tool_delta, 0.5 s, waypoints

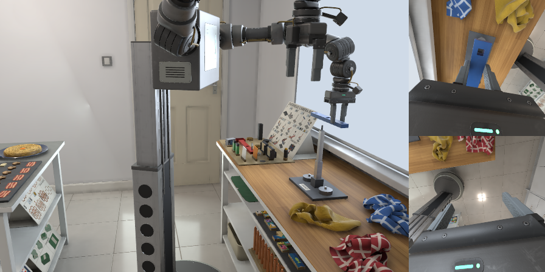R 247 71 871, 0 100 0, 26 0 -96, 110. L 544 296 1361, 0 100 0, -98 0 -18, 31. Base. Camera 629, 0 26 97, 100 0 0

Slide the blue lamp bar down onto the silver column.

R500500500 L500522511500499500469
